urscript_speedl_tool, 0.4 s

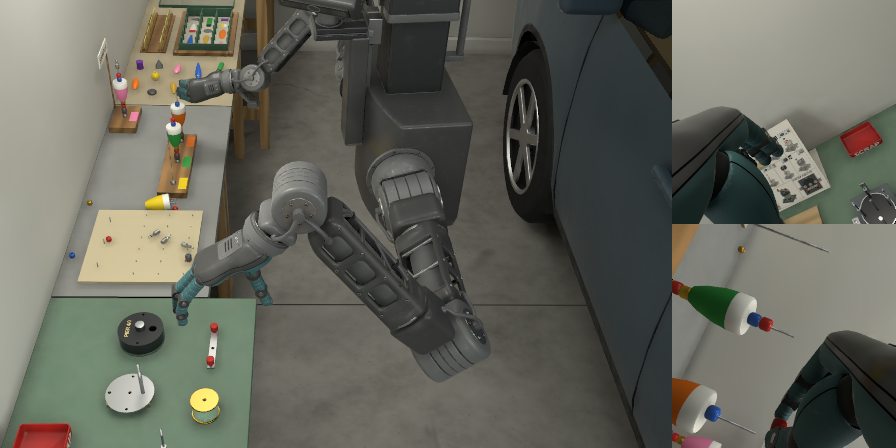R -379 1174 1926, -70 28 66, -69 1 -73, 1, tips 16 35 125, 16 59 125, 6 44 66, -10 42 59. L -129 837 800, 0 100 0, 99 0 15, 96, tips 15 12 123, 21 -106 124, 4 -106 125, -13 -107 122. Base. Camera 1389, 2 65 76, 100 -4 0

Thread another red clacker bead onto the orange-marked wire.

speedl(in_tool([-0.003, -0.003, 0.012, 0.00, -0.01, -0.02]), a=5) # right
rq_move(255) # right
set_thumb([0.000, 0.000, 0.000]) # right
set_index([0.000, 0.000, 0.000]) # right
set_middle([0.000, 0.000, 0.000]) # right
set_ring([0.000, 0.000, 0.000]) # right
speedl(in_tool([0.000, 0.000, 0.000, 0.00, 0.00, 0.00]), a=5) # left
rq_move(0) # left
set_thumb([0.000, 0.000, 0.000]) # left
set_index([0.000, 0.000, 0.000]) # left
set_middle([0.000, 0.000, 0.000]) # left
set_ring([0.000, 0.000, 0.000]) # left
set_base([0.000, 0.000, 0.000])
